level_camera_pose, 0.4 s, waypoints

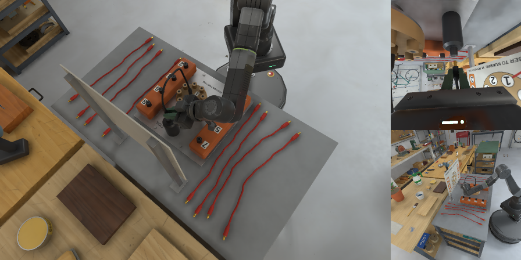R -176 814 450, -80 54 28, -33 -1 -94, 13. Base. Camera 981, -9 90 42, 100 10 0
R456703363420554528467499406013 B500500500

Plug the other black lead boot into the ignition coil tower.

R455705363420553528467500406000
